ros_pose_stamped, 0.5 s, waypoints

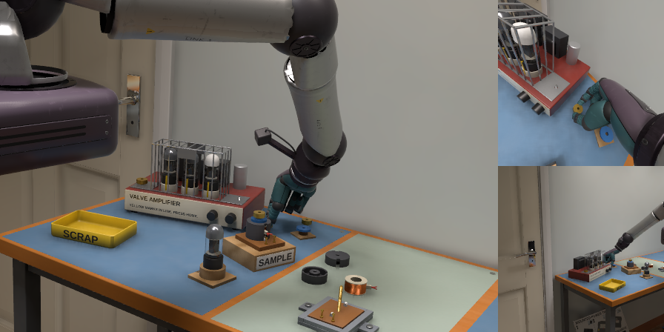R 649 60 15, -21 27 -94, 79 61 0, 8, tips 16 31 124, 15 63 125, 6 45 63, -10 42 56, -22 42 51. Camera -397 -735 473, 75 61 -26, 64 -76 7
pose: {position: {x: 0.6489, y: 0.0599, z: 0.0148}, orientation: {x: -0.435, y: -0.883, z: -0.078, w: 0.154}}
gripper: {position: 0.0078}
thumb: {thumb_x: 0.0159, thumb_y: 0.0312, thumb_z: 0.1241}
index: {index_x: 0.0154, index_y: 0.0628, index_z: 0.1252}
middle: {middle_x: 0.0064, middle_y: 0.0452, middle_z: 0.0627}
ring: {ring_x: -0.0104, ring_y: 0.0423, ring_z: 0.0558}
little: {little_x: -0.0220, little_y: 0.0421, little_z: 0.0506}

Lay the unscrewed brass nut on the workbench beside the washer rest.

pose: {position: {x: 0.6477, y: 0.0602, z: 0.0140}, orientation: {x: -0.435, y: -0.883, z: -0.078, w: 0.154}}
gripper: {position: 0.0214}
thumb: {thumb_x: 0.0155, thumb_y: 0.0213, thumb_z: 0.1240}
index: {index_x: 0.0154, index_y: 0.0720, index_z: 0.1253}
middle: {middle_x: 0.0064, middle_y: 0.0448, middle_z: 0.0684}
ring: {ring_x: -0.0104, ring_y: 0.0397, ring_z: 0.0604}
little: {little_x: -0.0215, little_y: 0.0405, little_z: 0.0536}
